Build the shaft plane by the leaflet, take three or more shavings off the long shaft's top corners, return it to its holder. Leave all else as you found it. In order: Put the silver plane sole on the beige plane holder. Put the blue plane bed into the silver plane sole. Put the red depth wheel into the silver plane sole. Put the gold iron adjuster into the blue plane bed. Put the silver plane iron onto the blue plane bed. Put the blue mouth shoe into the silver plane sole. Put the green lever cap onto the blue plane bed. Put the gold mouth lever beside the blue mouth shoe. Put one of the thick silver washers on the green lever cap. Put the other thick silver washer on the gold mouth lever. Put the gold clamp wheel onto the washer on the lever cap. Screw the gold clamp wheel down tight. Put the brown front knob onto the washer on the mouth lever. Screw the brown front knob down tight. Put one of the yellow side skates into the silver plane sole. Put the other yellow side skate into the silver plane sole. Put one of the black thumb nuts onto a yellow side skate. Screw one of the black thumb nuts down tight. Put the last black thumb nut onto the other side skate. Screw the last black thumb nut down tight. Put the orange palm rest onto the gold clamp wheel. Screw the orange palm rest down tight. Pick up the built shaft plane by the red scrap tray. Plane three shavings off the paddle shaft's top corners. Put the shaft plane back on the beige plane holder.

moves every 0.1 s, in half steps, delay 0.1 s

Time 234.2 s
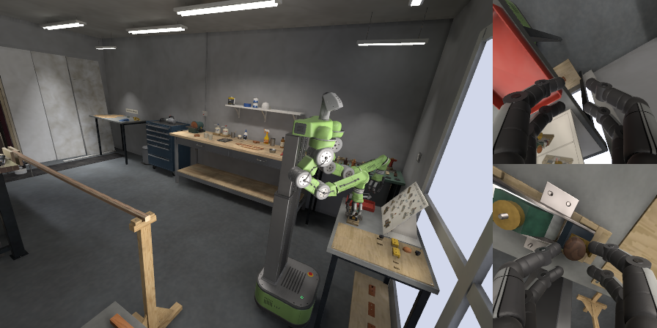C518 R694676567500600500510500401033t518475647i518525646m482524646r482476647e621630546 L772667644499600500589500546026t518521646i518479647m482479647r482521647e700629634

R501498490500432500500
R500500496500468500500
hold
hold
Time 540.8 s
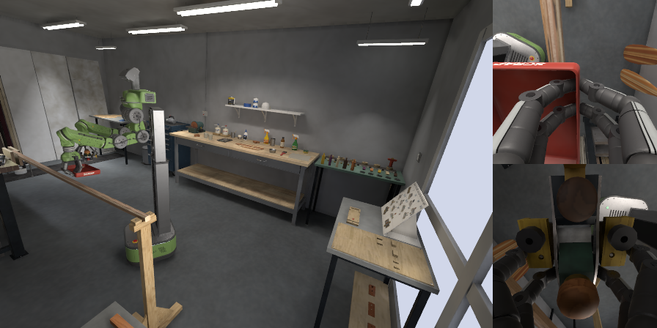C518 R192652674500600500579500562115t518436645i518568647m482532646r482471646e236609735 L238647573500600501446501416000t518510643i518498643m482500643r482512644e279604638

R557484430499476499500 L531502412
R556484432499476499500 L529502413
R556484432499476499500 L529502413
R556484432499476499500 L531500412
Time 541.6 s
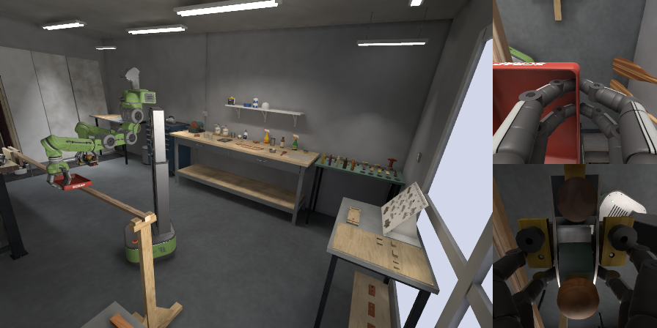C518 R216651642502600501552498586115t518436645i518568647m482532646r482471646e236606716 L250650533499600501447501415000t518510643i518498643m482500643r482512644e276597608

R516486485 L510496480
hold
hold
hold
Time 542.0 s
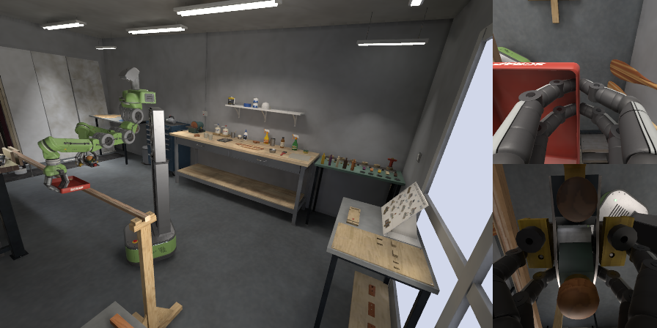C518 R219650638502600500548499588115t518436645i518568647m482532646r482471646e237606712 L252651528499600500447500415000t518510643i518498643m482500643r482512644e276594602

R502488504500500500500
hold
L502496504
L502496507
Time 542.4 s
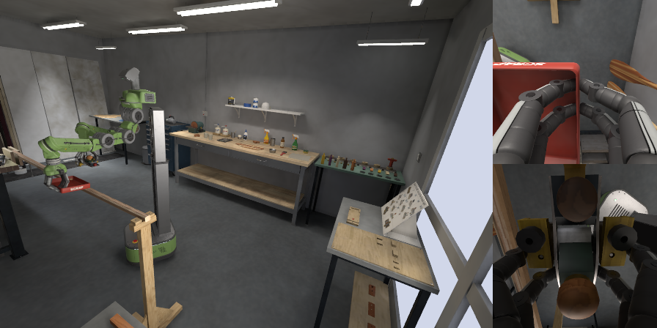C518 R219650639502600500548499588115t518436645i518568647m482532646r482471646e237606712 L252650528499600500447500415000t518510643i518498643m482500643r482512644e276594602

L500496508
hold
hold
hold
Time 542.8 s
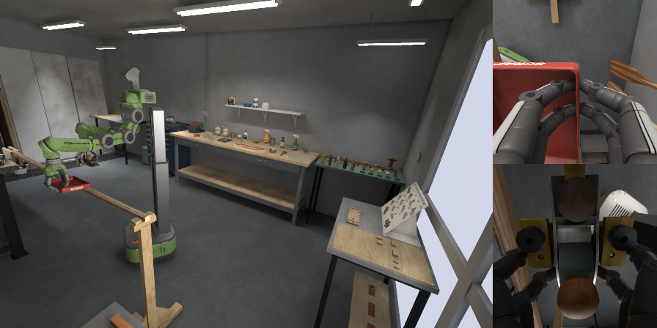C518 R219650639502600500548499588115t518436645i518568647m482532646r482471646e237606712 L251651529499600500447500415000t518510643i518498643m482500643r482512644e276595603

hold
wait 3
R502488504
hold
hold
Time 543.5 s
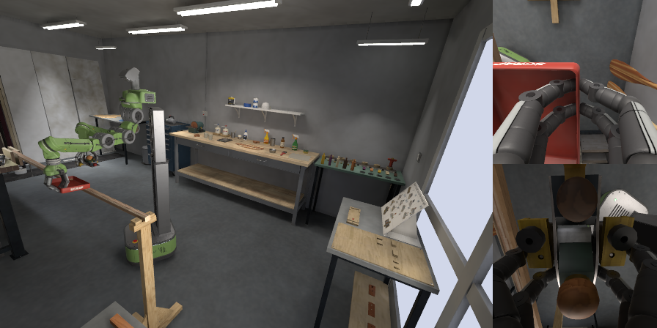C518 R219650638502600500548499588115t518436645i518568647m482532646r482471646e237606712 L251651529499600500447500415000t518510643i518498643m482500643r482512644e276595603

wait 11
Lm501536469r501461473
hold
hold
hold
hold
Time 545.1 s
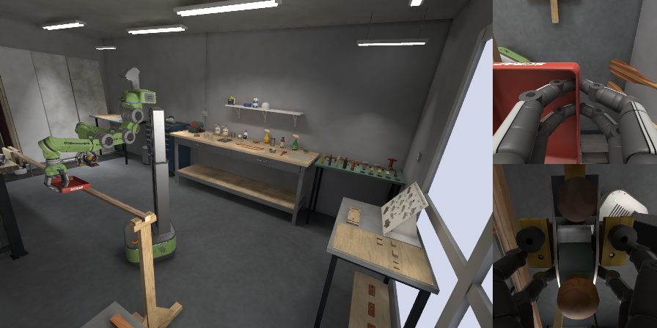C518 R219650638502600500548499588115t518436645i518568647m482532646r482471646e237606712 L251651529499600500447500415000t518510643i518498643m482500643r482512644e276595603

R504490496493500505500 L503518506
R505494486483500509500 L503546506
R507498477477500514500 L504572504
R510500474472500516500 L506584503500500500500
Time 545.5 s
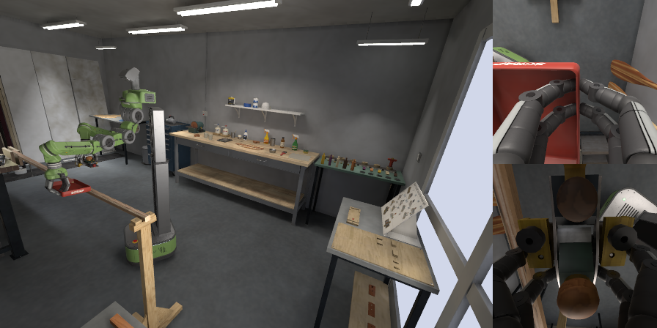C518 R219651636497600492548508587115t518436645i518568647m482532646r482471646e238608713 L252658529499600500447500415000t518510643i518498643m482500643r482512644e276597603

R510500471470500519500 L506590505
R510502471470500519500 L507588507
R510500471468500517500 L511574518
R510500471468500517500 L519554530
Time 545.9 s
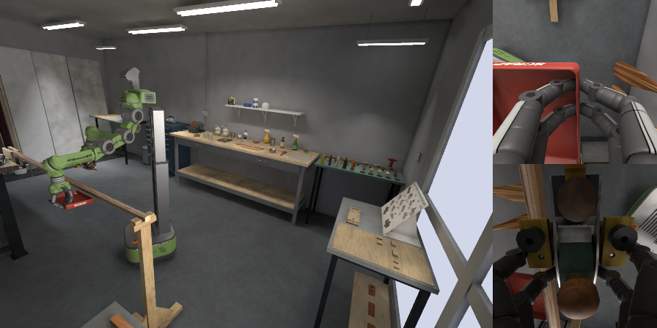C518 R220654627485595471545533583115t518437645i518568647m482533646r482472646e241617718 L253678529500600501447501415000t518510643i518498643m482500643r482512644e276605602

R508500473468500517500 L525526544
R510500471468498517500 L530504554
R512502468467500519500 L528494552
R521504462470500519500 L524496545
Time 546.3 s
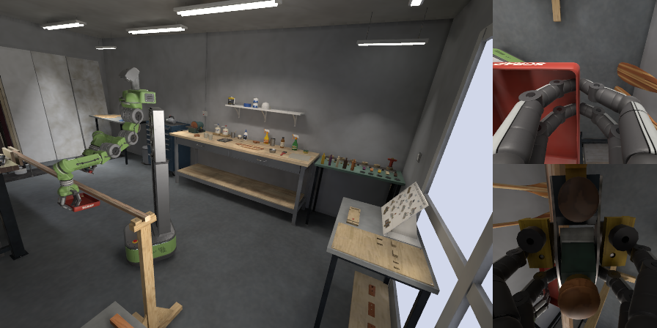C518 R222657619474583450540556573115t518437645i518569647m482533646r482472646e244625724 L258684538499600500447499415000t518510643i518498643m482500643r482512644e280614611

R538508448477498514500 L514496526
R555510436483498509500i500435496
R566514433
R566512436
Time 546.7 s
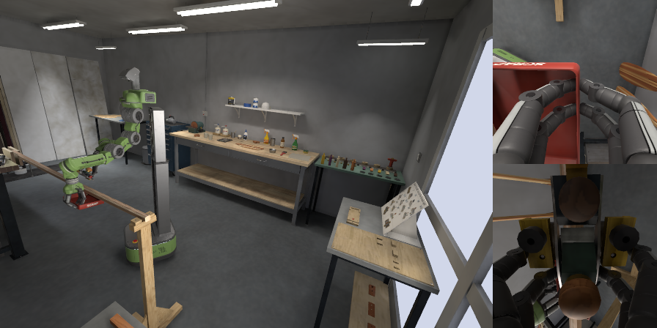C518 R230662606467572439534569564115t518438645i518569646m482534646r482473646e247628723 L260684542500600500447499415000t518510643i518498643m482500643r482512644e282617617

R544510448
R519508466
R504500490
hold
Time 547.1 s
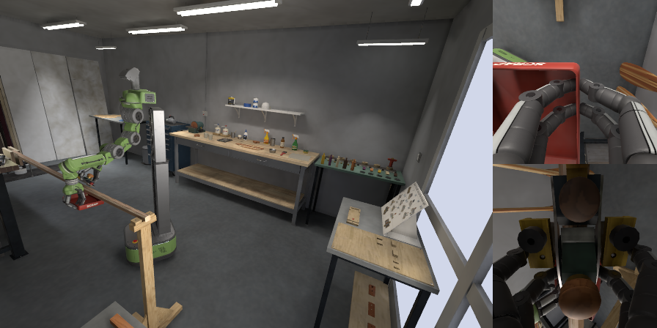C518 R238667595467572439534569564115t518438645i518569646m482534646r482473646e250626712 L260684542499600500447500415000t518510643i518498643m482500643r482512644e282617617

R500484506
R502486504499500501500
hold
hold
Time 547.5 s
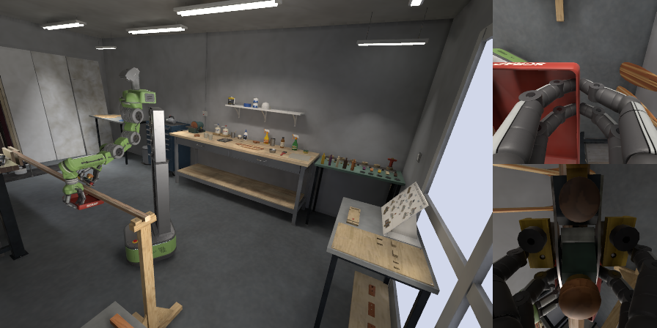C518 R238667596467572438534570563115t518438645i518570646m482534646r482473646e250626712 L260684542500600500447500415000t518510643i518498643m482500643r482512644e282617617

L502496504
hold
R502490504
R500496500
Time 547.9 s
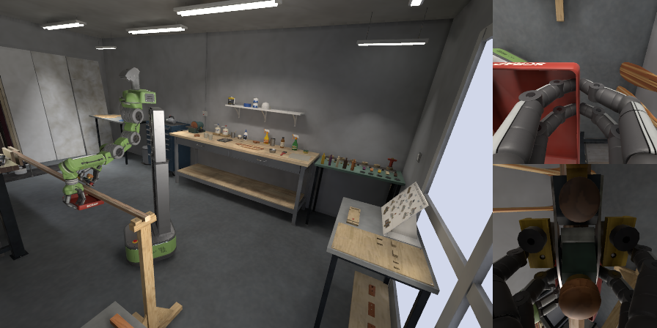C518 R238667595467572438534570563115t518438645i518570646m482534646r482473646e251626711 L260684542500600500447500415000t518510643i518498643m482500643r482512644e282617617

R496500496
R494502495
R497500494
hold
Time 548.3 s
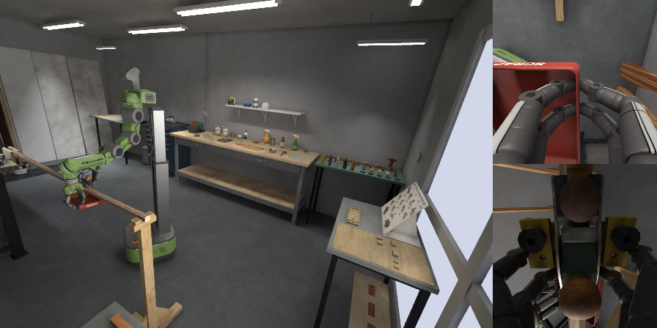C518 R237669593467572438534570563115t518439645i518570646m482534646r482473646e250626710 L260684542500600500447500415000t518510643i518498643m482500643r482512644e282617617

hold
hold
hold
hold
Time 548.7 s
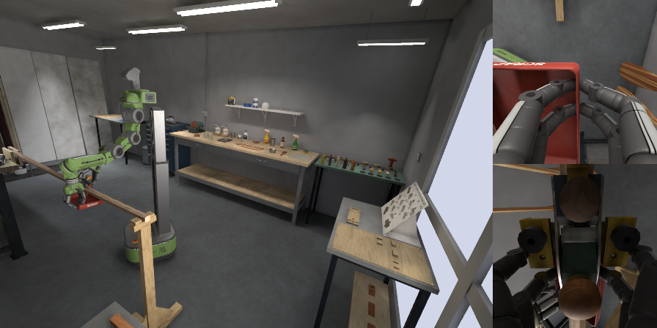C518 R237669593467571438534570563115t518439645i518570646m482534646r482473645e250625709 L260684542499600500447500415000t518510643i518498643m482500643r482512644e282617617

hold
R497500500
R497502500
hold
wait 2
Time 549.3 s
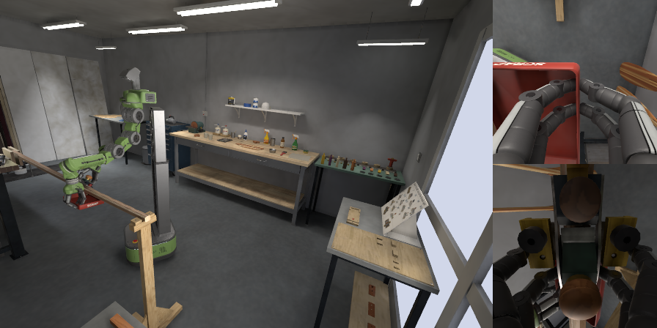C518 R237669593467571438534570563115t518439645i518570646m482534646r482473645e250625709 L260684542499600500447500415000t518510643i518498643m482500643r482512644e282617617

hold
R483502507 L478498515
R470502516 L452498529
R455502524 L429496543
R443504530 L412496553
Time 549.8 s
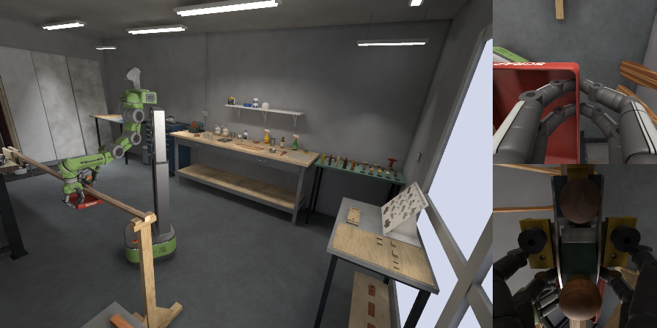C518 R236668594467571438534570563115t518439645i518570646m482534646r482474645e250626710 L256684545499600500447499415000t518510643i518498643m482500643r482512644e280617618

R434502535 L404496556
R431504538 L405498554
R432504536 L406498553
R437504534 L411498551
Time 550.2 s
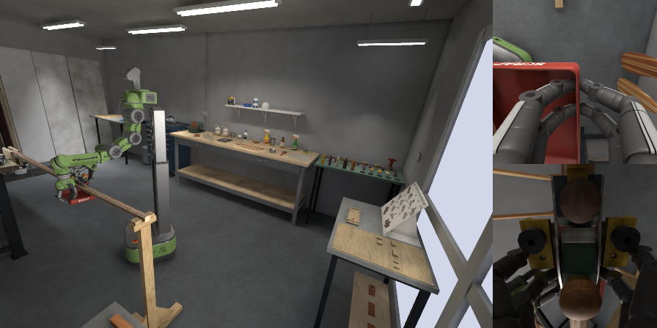C518 R225668599467571438534570563115t518439645i518570646m482534646r482474645e246628716 L236684556500600500447500415000t518510643i518498643m482500643r482512644e273619624

R438504533 L411496551
R438502533 L409498553
R437502534 L409498553
R434504535 L408496552
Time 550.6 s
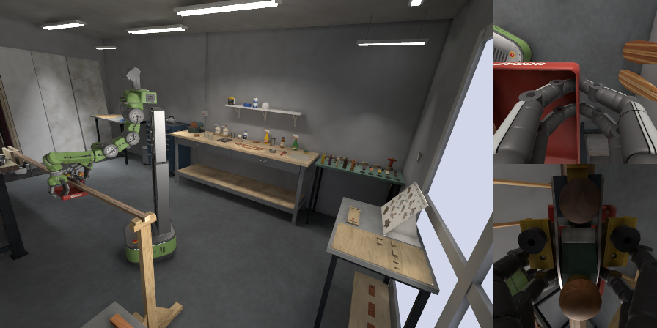C518 R214668606467571438534570563115t518439645i518570646m482534646r482474645e243630721 L216684567500600500447500415000t518510643i518498643m482500643r482512644e265618627

R433504536 L408496552
R435504536 L409498553
R437504534 L409498553
R438502533 L409498553
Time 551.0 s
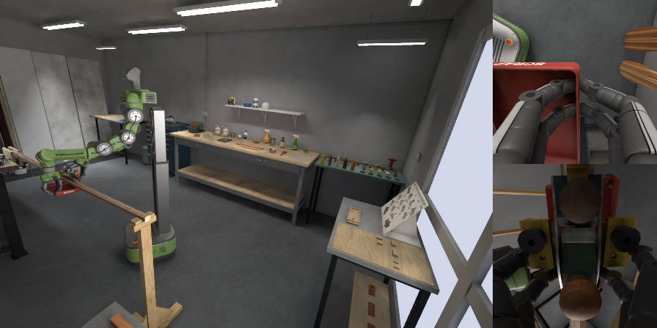C518 R202669612467571438534570563115t518439645i518570646m482535646r482474645e241631726 L196684578500600500447500415000t518510643i518498643m482500643r482512644e254616629

R439502532 L411496551
R444502530 L412496550
R449504527 L427498542
R456502525 L446498533
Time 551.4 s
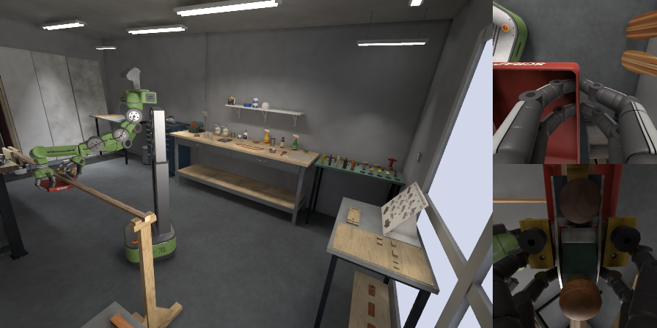C518 R192668618467571438534570563115t518439645i518570646m482534646r482474645e239631729 L177684589500600500447500415000t518510643i518498643m482500643r482512644e241609630

R474494523 L472498516
R493486520 L490496505
R504484514
hold
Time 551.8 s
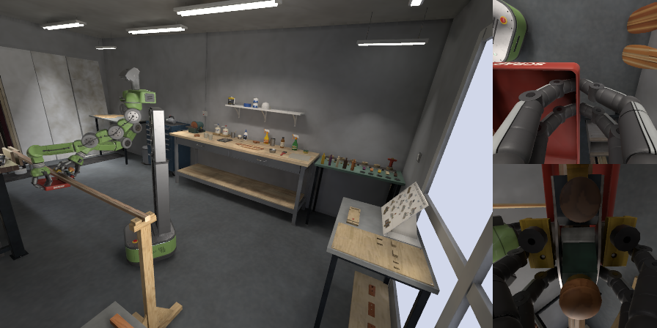C518 R186669622467572439534570563115t518439645i518570646m482534646r482474646e238632731 L168685593500600500447500415000t518510643i518498643m482500643r482512644e235604630

hold
hold
hold
R502490504
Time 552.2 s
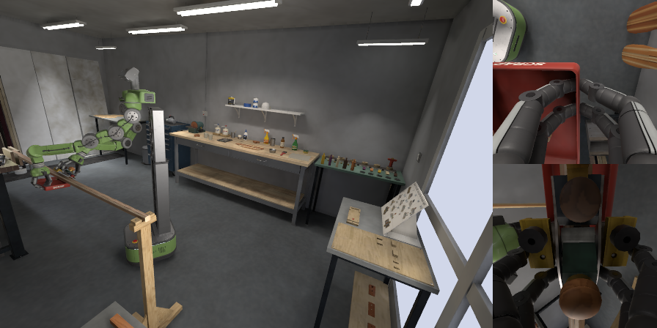C518 R187668623467571438534570563115t518439645i518570646m482534646r482474646e239632732 L169684593500600500447500415000t518510643i518498643m482500643r482512644e236605631

hold
L504494504
L506494505
hold
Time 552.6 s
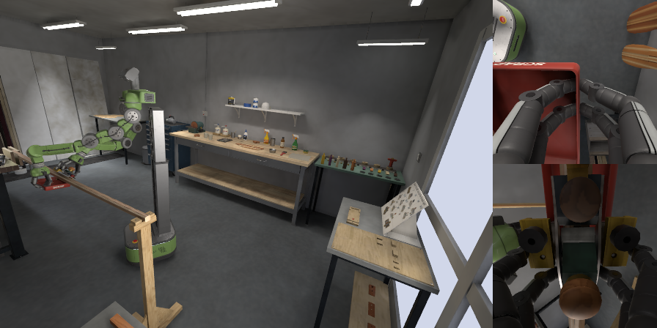C518 R186668622467572438534570563115t518439645i518570646m482534646r482474646e239632732 L169684593500600500447500415000t518510643i518498643m482500643r482512644e236605631

hold
hold
hold
hold
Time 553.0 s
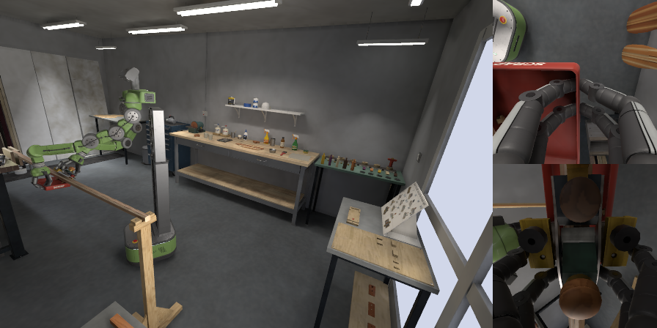C518 R187668623467572438534570563115t518439645i518570646m482534646r482474646e239632732 L169684593500600500447500415000t518510643i518498643m482500643r482512644e236605631

hold
hold
Lt499476486i501538468m501536468r501461473
hold
hold
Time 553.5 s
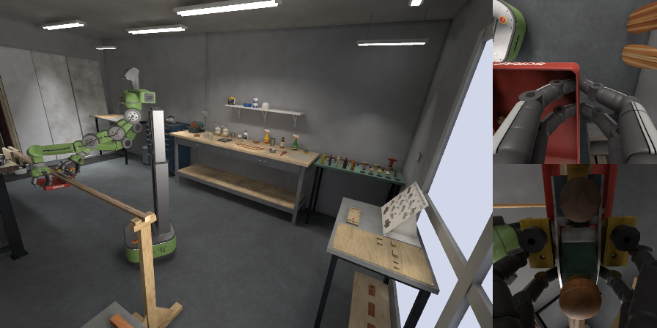C518 R187668623467572438534570563115t518439645i518570646m482534646r482474646e239632732 L169684593500600500447500415000t518510644i518498643m482500643r482512644e236605631

R513486504 L520494496
R527484500 L542494484
R538482497 L566496471
R542482495 L584496460
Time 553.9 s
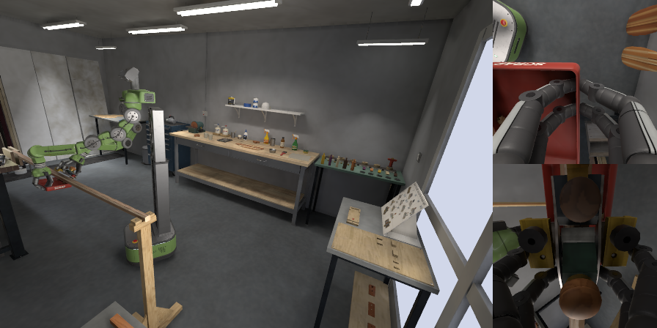C518 R190667622467572438534570563115t518439645i518570646m482534646r482474646e239632732 L174684590499600500447500415000t518510644i518498643m482500643r482512644e239608631

R545482489 L595496454
R549486482 L594496453
R551490476 L592496454
R554490476 L591498453
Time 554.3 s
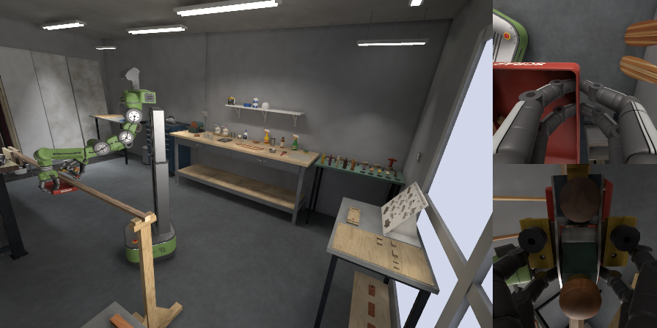C518 R200666618467572438534570563115t518439645i518570646m482534646r482474646e241631731 L194684579499600500447499415000t518510644i518498643m482500643r482512644e253615630

R554488476 L591498453
R554490479 L592496454
R554490479 L592496454
R554488479e510486477 L591496456
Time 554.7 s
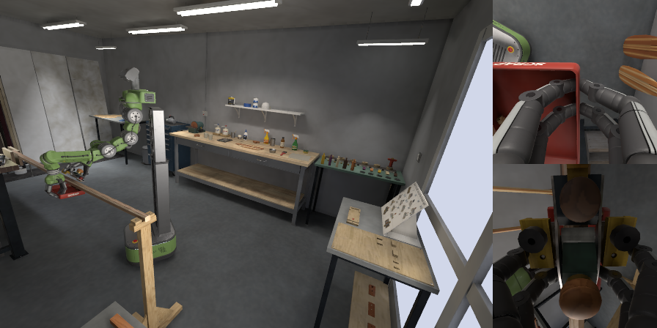C518 R211666611467572439534570563115t518439645i518570646m482534646r482474646e243631727 L214684568499600500447500415000t518510644i518498643m482500643r482512644e264619628

R554486476 L592496454
R553490477 L592496454
R553492477 L591496456
R553486477 L590494454
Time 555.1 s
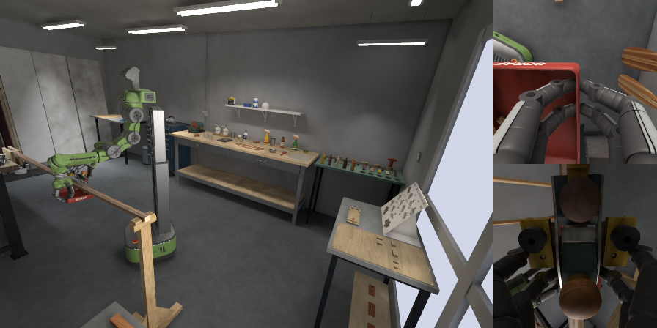C518 R222666605467572439534570563115t518439645i518570646m482534646r482474646e245629722 L234684557499600500447500415000t518510644i518498643m482500643r482512644e272619625

R553488480 L590494454
R551490479 L591496456
R544490481 L580496462
R533492484 L562494470
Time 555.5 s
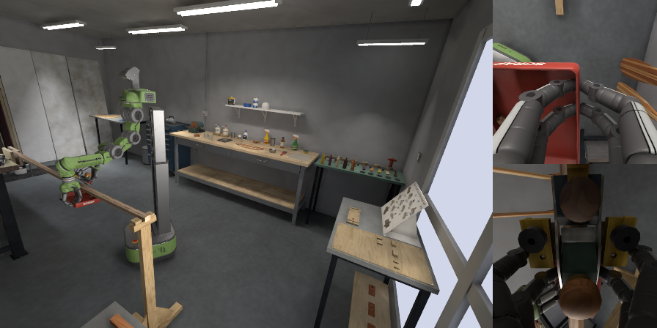C518 R233666599467571438534570563115t518439645i518570646m482534646r482474646e248627716 L254684546499600500447500415000t518510644i518498643m482499643r482512644e279618620

R521496489 L537492482
R514496488 L515494498
R507498493
R501498496
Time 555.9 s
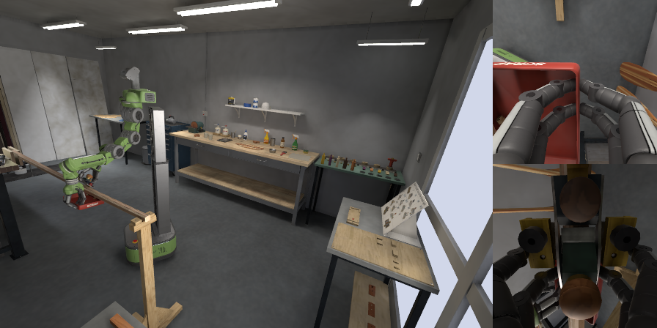C518 R237668594467572439534570563115t518439645i518570646m482534646r482474646e250625711 L260684542499600500447500415000t518510644i518498643m482500643r482512644e282617617

R500498497
R500498497
R499500499
hold
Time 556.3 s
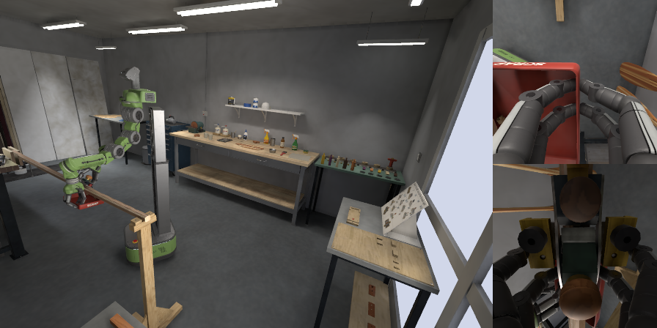C518 R237669593467571438534570563115t518439645i518570646m482534646r482474645e250625709 L260683543499600500447500415000t518510644i518498643m482500643r482512644e282617617

hold
hold
hold
L499498501
L497500500
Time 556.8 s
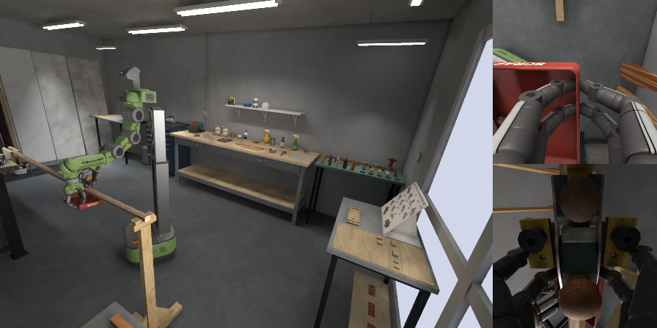C518 R237669593467571438534570563115t518439645i518570646m482534646r482474645e250625709 L260684543500600500447500415000t518510644i518498643m482500643r482512644e282617617

hold
hold
hold
hold
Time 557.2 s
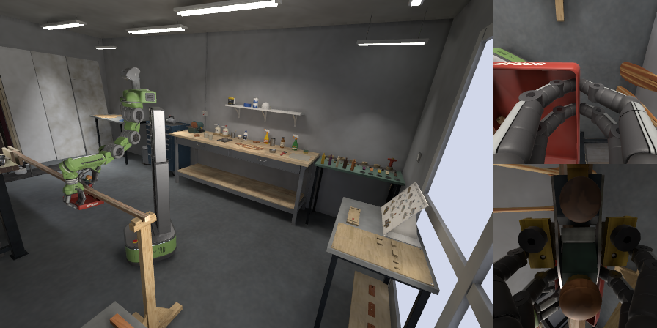C518 R237669593467571438534570563115t518439645i518570646m482534646r482474645e250625709 L260684542500600500447500415000t518510644i518498643m482500643r482512644e282617616

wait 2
R483500507 L477496514
R471500514 L449496530
R455500524 L429498543
R443502530 L413496551
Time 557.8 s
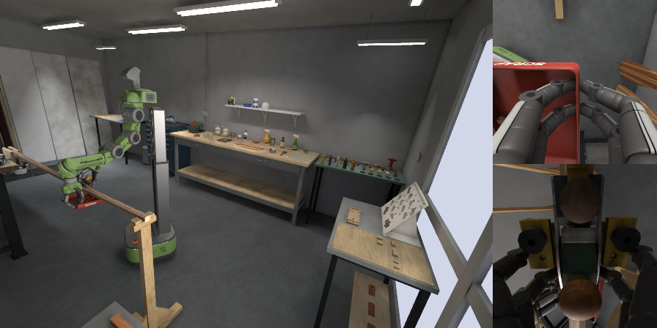C518 R236669594467571438534570563115t518439645i518570646m482535646r482474645e250625710 L255684545499600500447500415000t518510644i518498643m482500643r482512644e280617618

R437502534 L407496556
R435504536 L405496554
R435502536 L408498554
R438502533 L411498551
